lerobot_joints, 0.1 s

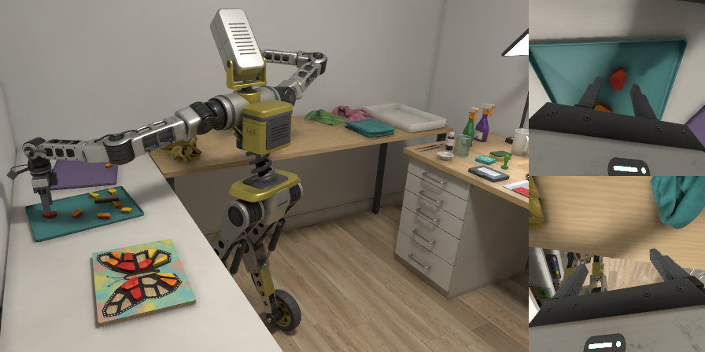R joints -8 110 27 121 -64 95 -142, 321 -338 257, 0 0 -100, 0 -100 0, 110. L joints 27 78 -23 54 79 -88 30, 337 672 50, 0 -1 -100, 87 -50 1, 51. Torso joints 393. Base. Camera -1119 1179 750, 62 -68 -39, -74 -67 1
{"right_j1.pos": -8.0, "right_j2.pos": 110.1, "right_j3.pos": 26.7, "right_j4.pos": 120.6, "right_j5.pos": -63.7, "right_j6.pos": 94.5, "right_j7.pos": -142.1, "right_grip.pos": 100, "left_j1.pos": 27.4, "left_j2.pos": 78.2, "left_j3.pos": -23.4, "left_j4.pos": 54.4, "left_j5.pos": 79.4, "left_j6.pos": -87.7, "left_j7.pos": 30.0, "left_grip.pos": 46, "t1.pos": 393.2, "forward.pos": 0.0, "left.pos": 0.0, "turn_left.pos": 0.0}

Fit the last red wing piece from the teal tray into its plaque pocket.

{"right_j1.pos": -8.0, "right_j2.pos": 110.1, "right_j3.pos": 26.7, "right_j4.pos": 120.5, "right_j5.pos": -63.7, "right_j6.pos": 94.5, "right_j7.pos": -142.2, "right_grip.pos": 100, "left_j1.pos": 27.1, "left_j2.pos": 78.5, "left_j3.pos": -23.4, "left_j4.pos": 54.9, "left_j5.pos": 79.7, "left_j6.pos": -87.2, "left_j7.pos": 30.0, "left_grip.pos": 46, "t1.pos": 393.1, "forward.pos": 0.0, "left.pos": 0.0, "turn_left.pos": 0.0}
